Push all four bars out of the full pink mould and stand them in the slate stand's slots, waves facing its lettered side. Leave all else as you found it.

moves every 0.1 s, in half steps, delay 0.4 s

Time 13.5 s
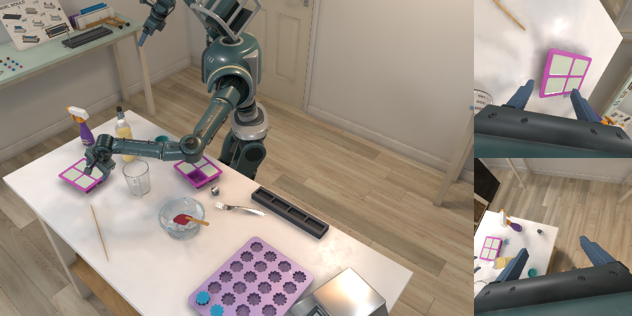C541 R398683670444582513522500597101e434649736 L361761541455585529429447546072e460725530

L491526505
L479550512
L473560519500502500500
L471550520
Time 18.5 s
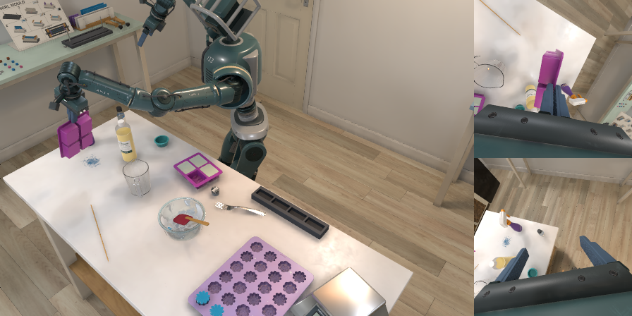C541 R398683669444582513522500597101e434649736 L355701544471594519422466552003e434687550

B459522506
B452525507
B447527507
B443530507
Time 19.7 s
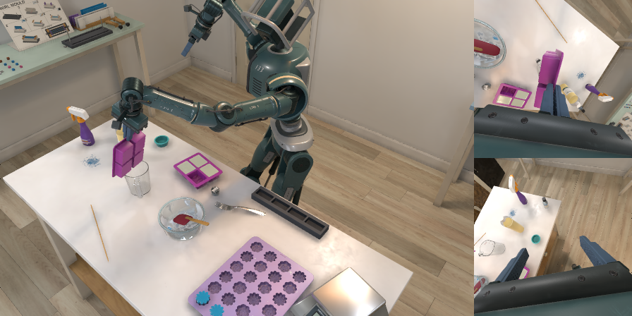C541 R451683644444582510518500598101e483649712 L414701517470594518419465548003e492688526

B478511503
B488506502
B497503503
B501504507
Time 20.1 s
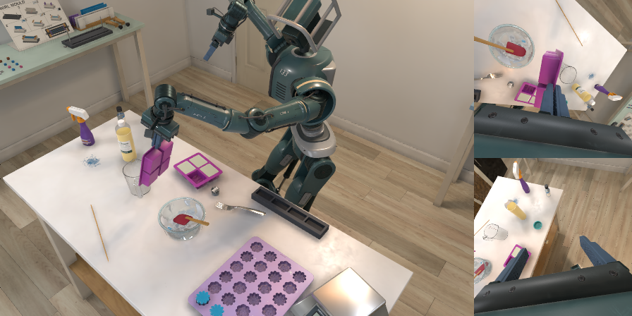C541 R473683634444582509516500599101e504649703 L438700506470594517418465546003e516688517

B502508515
B502513525
B503518535
B503522542
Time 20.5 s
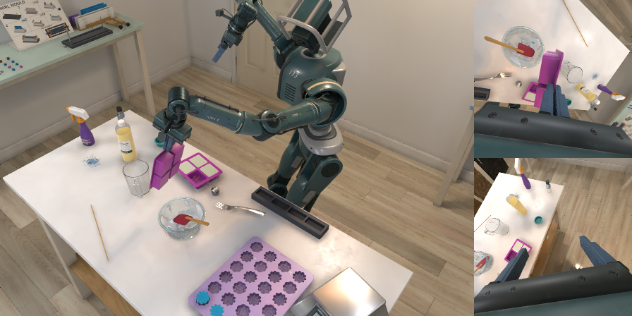C541 R479683631443582508515500599101e510649700 L446700503470594517418465546003e524688514

B503526549
B504529556
B504532562
B504534566
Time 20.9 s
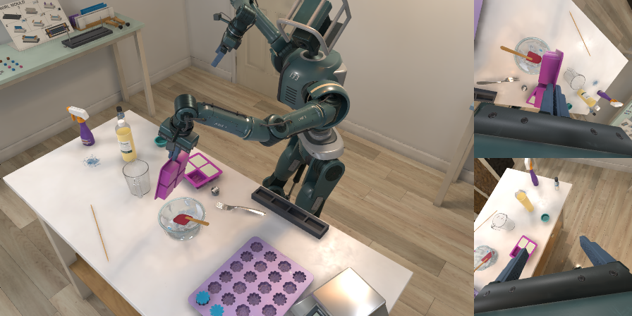C541 R478683619443582504508500600101e504650690 L454700489469594515415466540003e531688505

B504536569
B505537572
B505538574
B505539575
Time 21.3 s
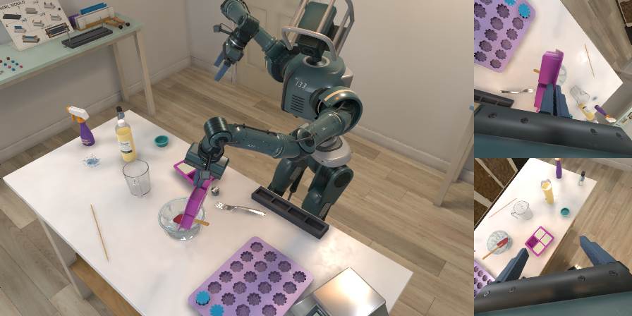C541 R481683590443582495492500600101e495649664 L478701457467594509410466526003e552688486

B504539575
B504537572
B504535569
B505534565
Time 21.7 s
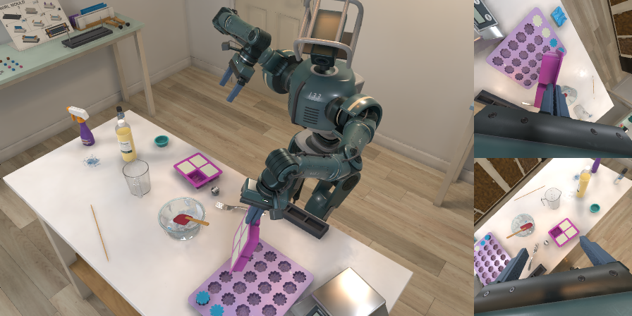C541 R494683548446582482468500595101e490649619 L522701419466594501406466503003e592688462

B504532561
B504528554
B503524548
B503520540
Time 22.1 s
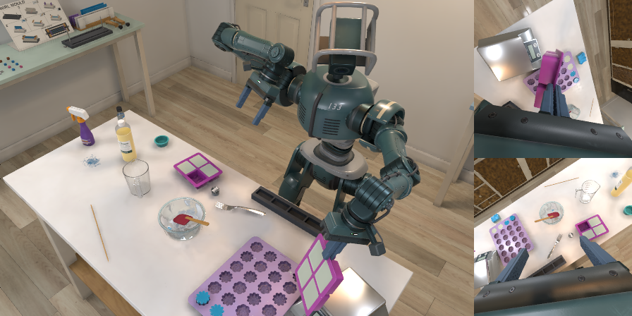C541 R511683519450582472451500587101e492649592 L563701397466594495407465485003e618688454

B503517533
B503512524
B501507514
B500503506
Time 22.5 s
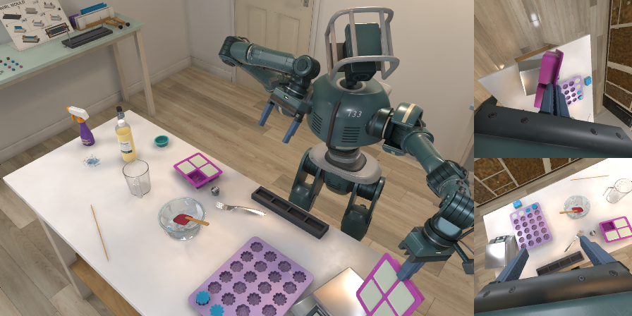C541 R530683495456582464437500578101e500649565 L602701384467594489411465470003e647688450

hold
hold
hold
hold
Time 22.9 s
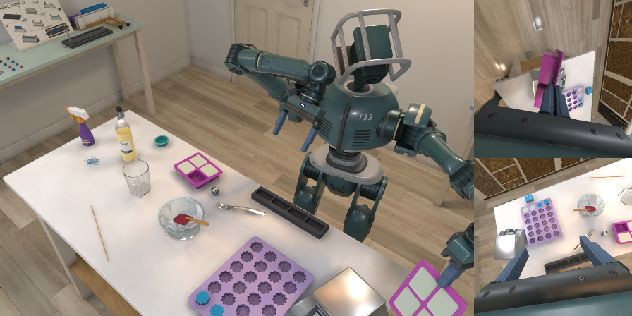C541 R540683486459582461431500573101e505649553 L621701381468594487414465463003e660688450

hold
hold
hold
L496492529510482505500
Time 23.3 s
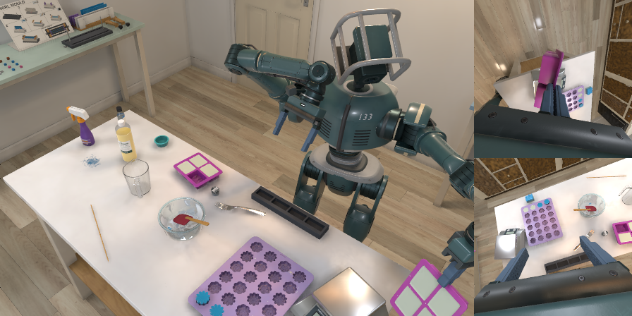C541 R540683486459582461431500573101e504649553 L620701381468594487414465463003e660688450

L494486562520464507500
L490482587526452507500e560526507
L487484601529446508500e567510509
L484486609530448506500e568500517
L482490611529452504500e560490518
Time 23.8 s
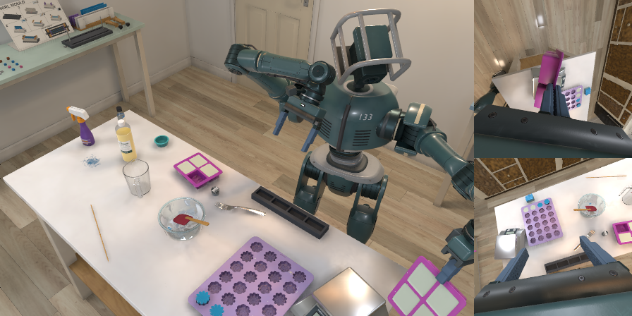C541 R540683486459582461431500573101e504649553 L620700385468594489418466454003e662689450

L482490610529452502500e555482522
L480492610530450501500e541486517
L480492610532446499500e528494513
L478494607533442498500e518496508
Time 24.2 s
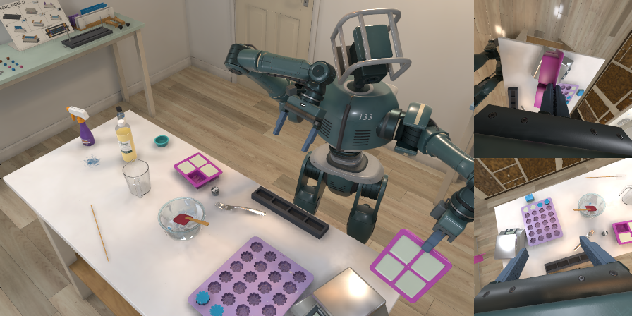C541 R540683486459582461431500573101e504649553 L617698406467594495443476422003e675692452

L476500601536436495500e511494507
R504504499500500500491 L476508595538436494500
R518522487502502493500 L477522581538436492500
R537544473503506486479 L478534566538436492500
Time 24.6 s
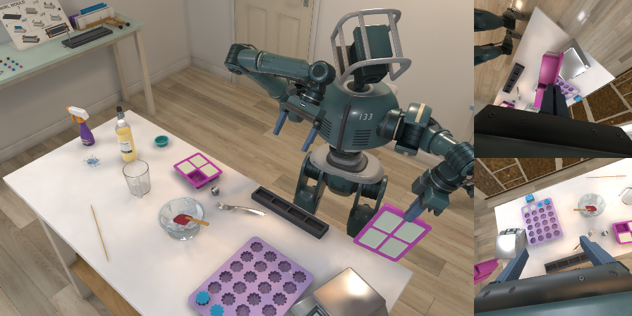C541 R540683486459582461431500573101e504649553 L613697429467594503477495403003e684690455

R554564462505508479500 L481554546538444492500
R564574454506508476485 L485568529534454494500
R568578453505508474500 L492584514530462495500
R568578453505508474485 L494594502527470498500e525534510
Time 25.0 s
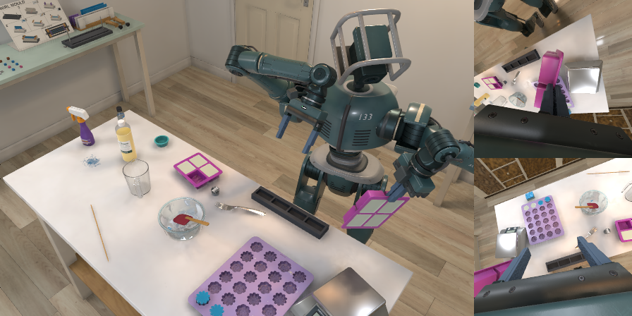C541 R543687484461584462432502573088e505650552 L608701448468594512524521405003e686690456

R568578453505510474500e527532441 L496602495525474499500
R568576453505510474484 L499600492523476500500
R568576453503508475500 L505594490524480506500
R566576454503508475485 L513586484526484512500
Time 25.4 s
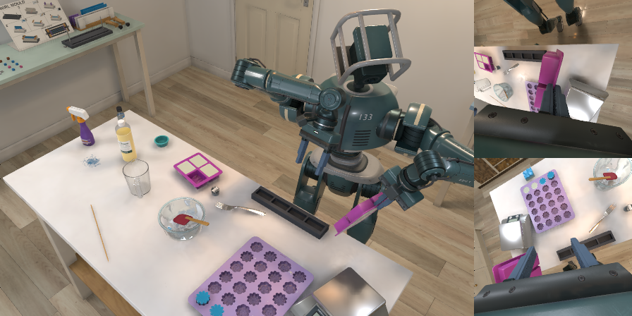C541 R556702475474591468438510578064e510655539 L605718453467591523553539425003e689696457

R568576453505508474500 L526576477527490522500
R570576452505508474485 L534568470528496530500
R570576452505510474500 L539564468531500537500
R568574453505510474485 L537562469534500538500
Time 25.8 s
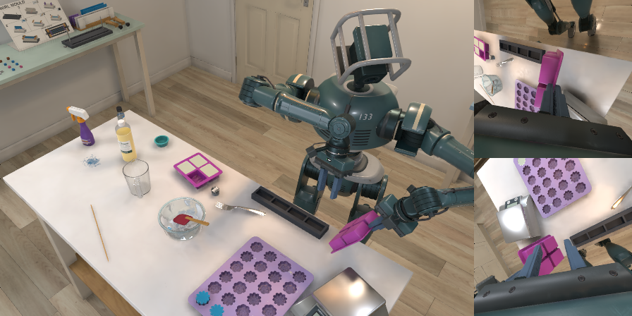C541 R571719465489596473446517582039e516663526 L605739451460585533563552442003e695703459

R567574451503508475500 L531560475531500537500
R565572452503508475489 L524556480529500536500
R557564459502508478500 L520554486527500532500
R546550468502506482500 L515546490523500526500
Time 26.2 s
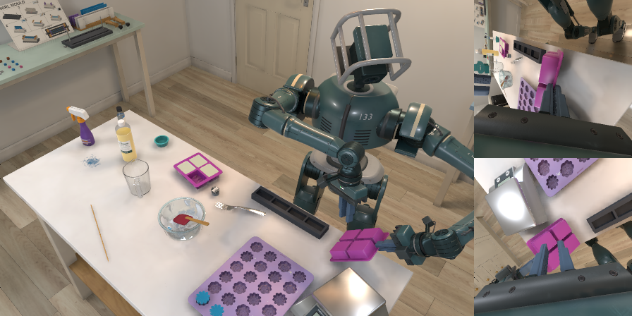C541 R586736454506597478456523587016e523676515 L612754444442565549549576459003e701712464

R527528481500504489500 L507526495514500514500
hold
L499498503
L499498503500500500500
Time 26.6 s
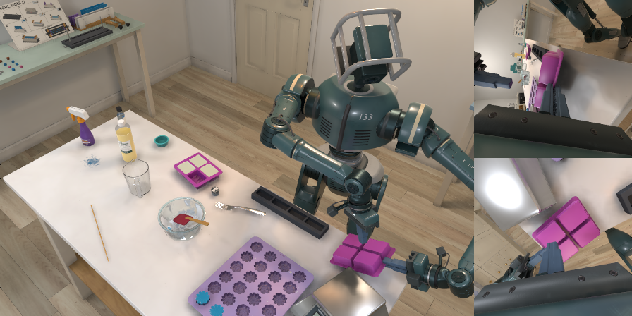C541 R599750445521596480465526590000e532690507 L617767440428536560527593477003e699721465

R497500499
hold
hold
hold
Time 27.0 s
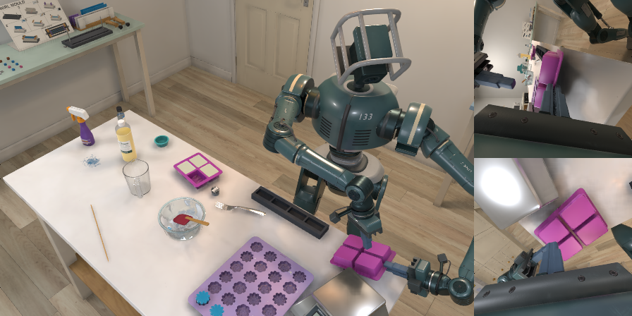C541 R601753443523595480467527590000e534693506 L618769439427531561524595480003e697725464

R503518497
R506536493
R507548491
R508550488
R507546491
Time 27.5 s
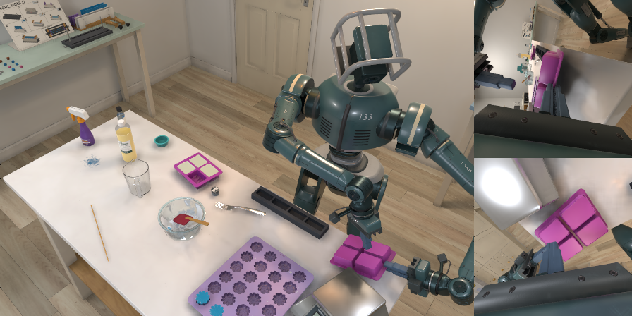C541 R601753443523595479467528590000e535694506 L618769439427531561524595479003e697725464

R508538493
R506528493500500500500
R507522495
R507524495
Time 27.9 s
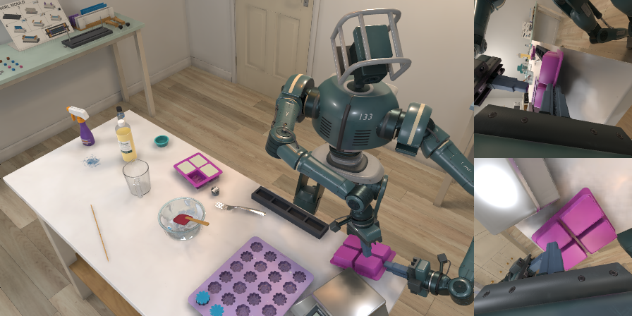C541 R602762441523595480467527590000e537699505 L618769439427531561524595479003e697725464

R507528495
R505516496
hold
hold
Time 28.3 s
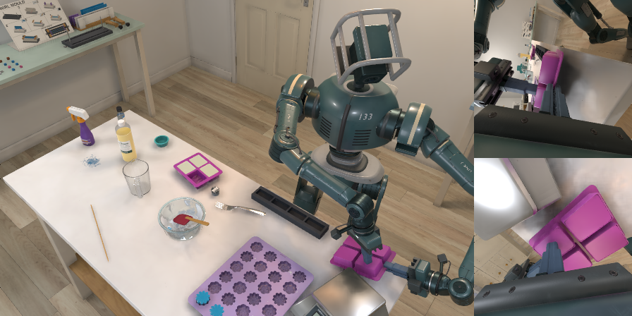C541 R603767440523595480467527590000e539702504 L618769439427531560524595480003e697725464

R494472507
R489446515
R508456533e481462505
R533482547e496472501
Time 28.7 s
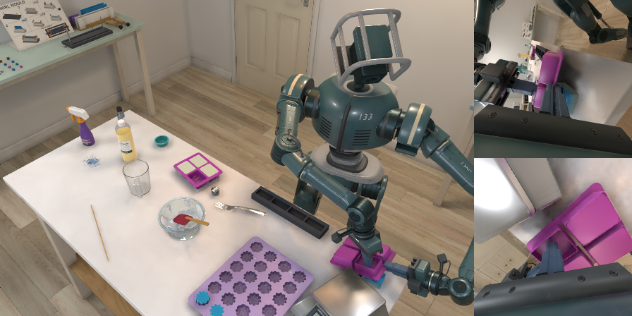C541 R604771439523595480467527590000e541704504 L618769439427531561524595479003e697725464

R544496554e504478500
R543500550
R531514531
R515526507
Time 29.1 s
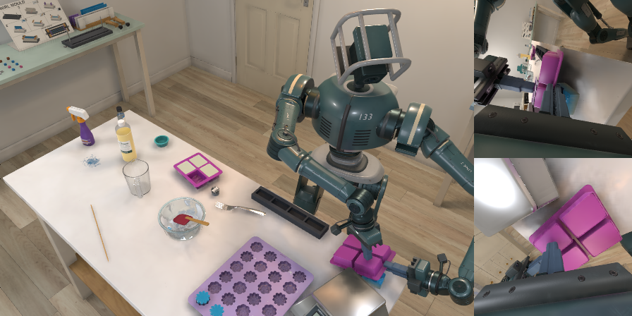C541 R605763444523595480467527590000e538698505 L618769439427531561524595479003e697725464

R507530495
R507524495
R505524496 L499496503504500500500
R506530493
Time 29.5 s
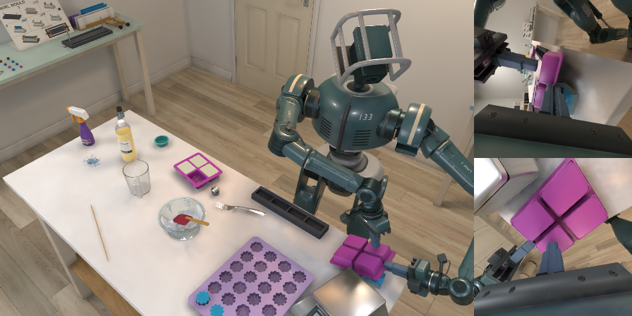C541 R613765453523595479467528590000e540697504 L618769439427531561524595479003e697725464

R504518494
hold
hold
hold
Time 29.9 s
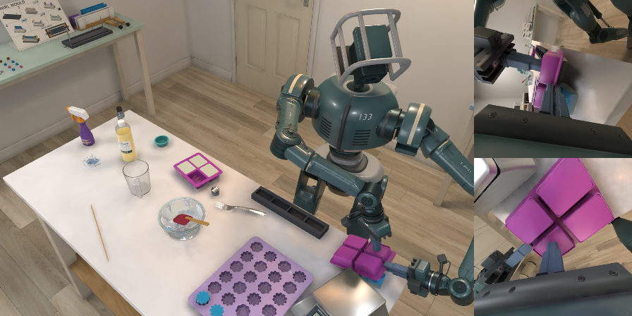C541 R614769452523595480467527590000e541699504 L618769439427531561523595480003e697725464

R491470505
R482444513 L498496501
R467456525 L497490503
R455486539 L492488507
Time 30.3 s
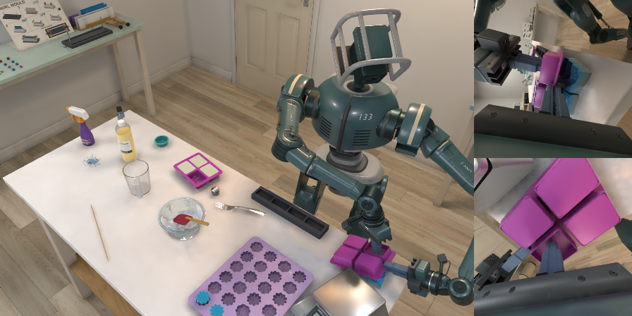C541 R614771451524595480467527590000e542700504 L618769439427531561523595480003e697725464

R439508549 L483490513
R430518559 L477496519
R433524555 L481504518
R448528543 L489510511
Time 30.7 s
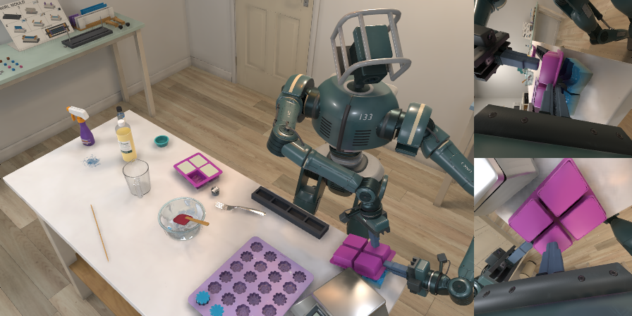C541 R611764454524595480467527590000e536695505 L617768440427531561524595480003e697725464

R476532520 L495508504
R498534501
R507528495
R505520496
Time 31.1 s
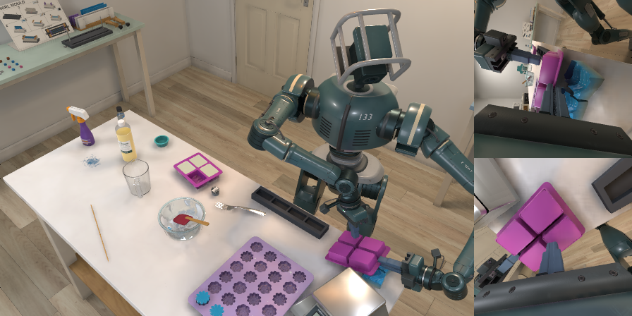C541 R597767466524595479467528590000e521693511 L614768443427531561524595480003e697725465

R503518497
R505520496
hold
hold
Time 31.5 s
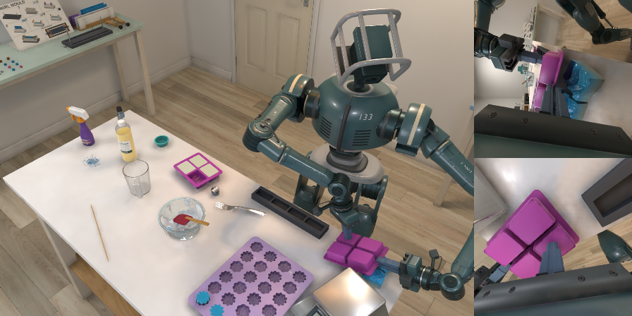C541 R595773468524595480467528590000e519696512 L613769443427531561523595480003e697725465

R495486504
R487464505e490472508
R473464485
R461482459
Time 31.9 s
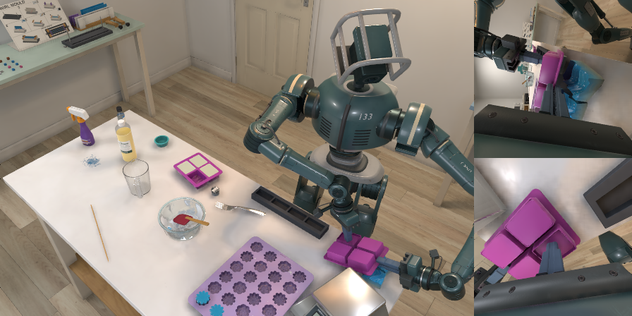C541 R595774467524595479467528590000e519697511 L613769443427531561523595480003e697725465

R453498445
R456502446
R476514464
R498526484
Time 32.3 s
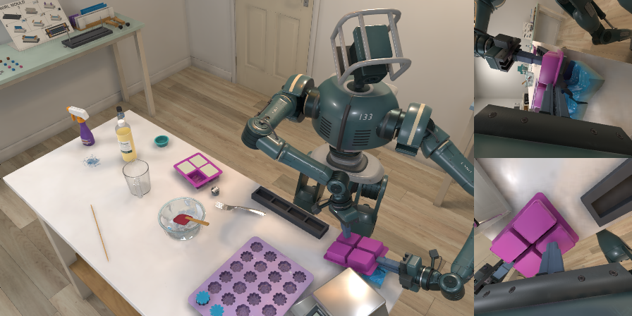C541 R592769467524595480467527590000e517694513 L613769443427531561524595480003e697725465

R507526495
R505518496
R505518496
R507524495
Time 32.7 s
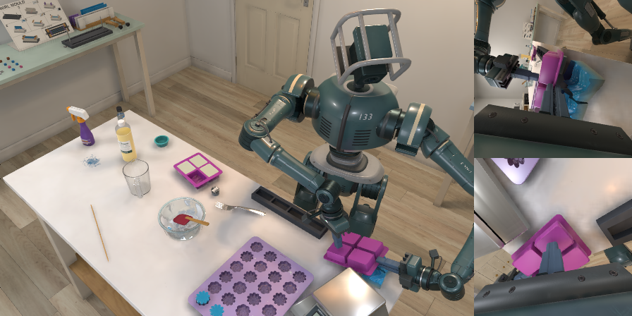C541 R584770457524595480467527591000e515697513 L613769443427531561524595480003e697725465

hold
hold
hold
R497488503
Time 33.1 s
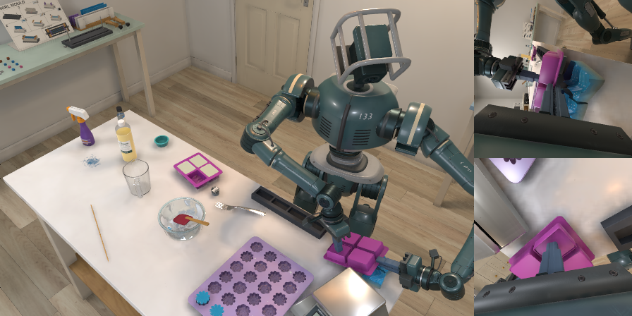C541 R585774456524595480467527590000e517700512 L613769443427531561523595480003e697725465

R494460507 L496496501
R490428508 L496478501
R486412514 L495458504
R484406515 L497448503
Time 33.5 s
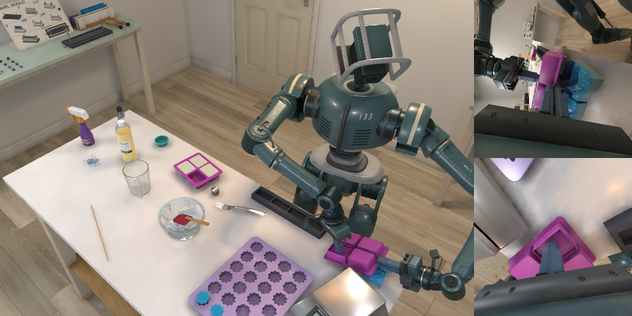C541 R585774455524595480467528590000e517700512 L613769443427531561523595480003e697725465

R482408515e484446521 L497444503
R471428520 L499434503
R453450529 L499422503
R433476538 L497408510
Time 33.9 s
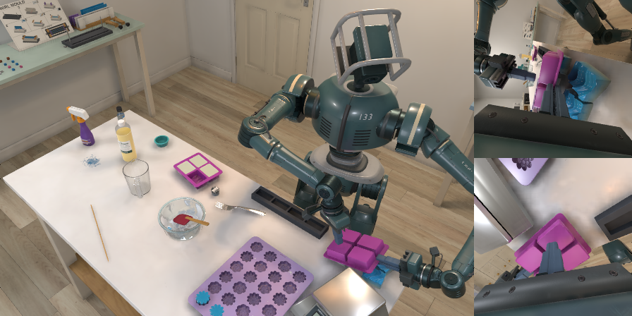C541 R583762457524595480467527590000e514693515 L612765444427531561524595480003e698724465

R424492542 L496404519e520464507
R429500538 L497418531
R443502530 L499440537
R470502518 L499468526
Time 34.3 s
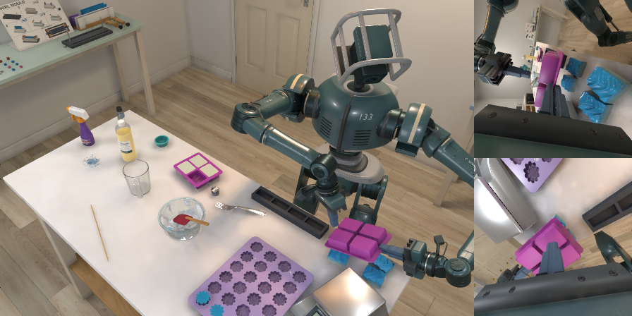C541 R575745463524595479467528590000e504684524 L612748445427531561524595480003e702717466

R489500506
hold
R501500497
hold
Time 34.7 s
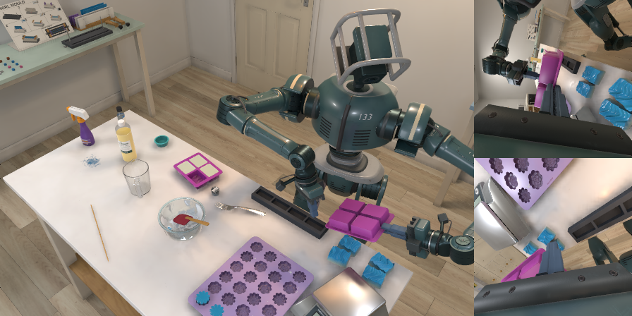C541 R562745470524595479468528590000e496685532 L612734451427531561524595480003e706713469

hold
B499498497
B495494489
B489489477
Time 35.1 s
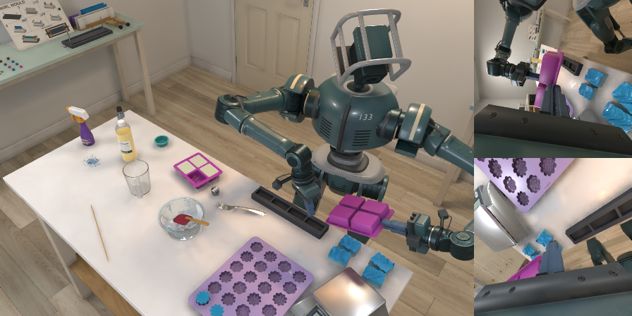C541 R561745470524595480467527590000e495685533 L612732452427531561524595480003e707712469

B483483465
B477477455
B473473447
B469470439
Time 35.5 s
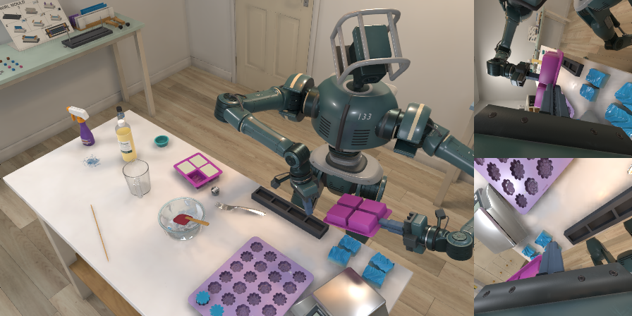C541 R558745473523595480469527591000e494685536 L609733453428530563523595480003e705712469

L501498502 B467468434
B465466431
B465466432
B466468434
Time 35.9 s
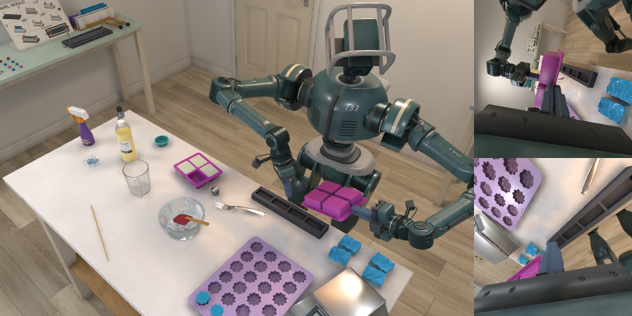C541 R542745495520595476482527595000e488685563 L589732468438531572520595477003e689712470

B469470437
B473473444
B476476452
B481481462
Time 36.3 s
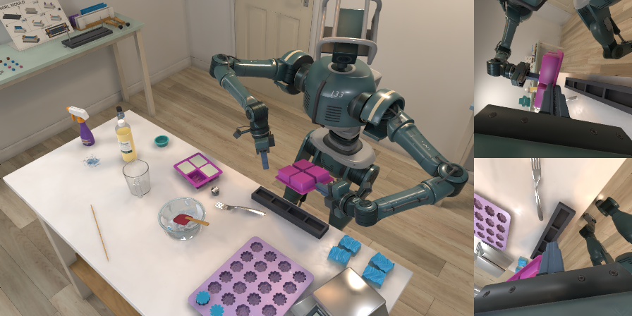C541 R525745531515595473502527596000e486685608 L566732495454531583515595473003e664712476

B487487473
B493493484
B500497493
B508496494
